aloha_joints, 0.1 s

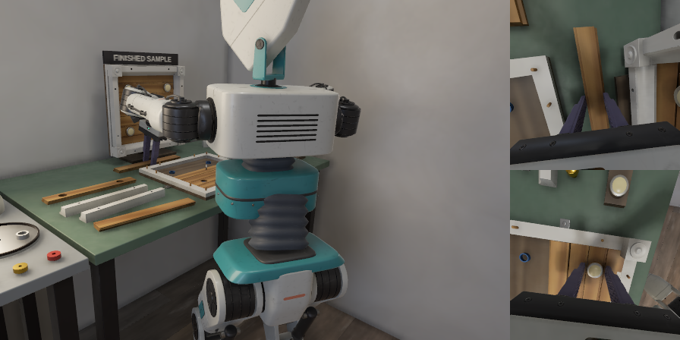R joints 96 23 -99 93 -85 83 -51, 466 -71 39, 0 0 -100, -86 -51 0, 49. L joints 92 20 -105 43 -88 75 -35, 677 258 19, 18 10 -98, 84 50 21, 41. Torso joints 282. Base. Camera -865 412 476, 88 -36 -30, -37 -93 6
[1.604, 0.343, -1.826, 0.754, -1.542, 1.303, -0.611, 0.32, 1.674, 0.399, -1.733, 1.622, -1.482, 1.442, -0.893, 0.38, 0.282, 0.000, 0.000, 0.000]

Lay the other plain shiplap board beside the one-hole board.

[1.610, 0.345, -1.825, 0.760, -1.542, 1.309, -0.609, 0.25, 1.680, 0.400, -1.729, 1.624, -1.477, 1.448, -0.892, 0.38, 0.282, 0.000, 0.000, 0.000]
